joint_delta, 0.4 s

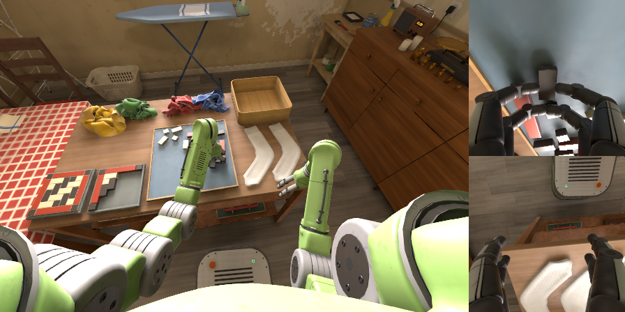R joints 17 -39 64 89 65 -154 -42, 359 -286 71, 0 0 -100, 0 100 0, 126, tips 18 -74 147, 18 74 147, -18 74 147, -18 -74 147. L joints -16 19 10 80 134 127 51, 562 60 20, 13 -2 -99, 18 98 0, 20, tips 18 18 130, 18 -18 130, -18 -7 129, -18 5 130. Torso joints 688. Base. Camera 103 -6 741, 55 -4 -84, -8 -100 0

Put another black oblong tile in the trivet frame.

R500499500500500500500500 L519481547526441590431485t500493497i500510496m500508496r500492496 B500500500
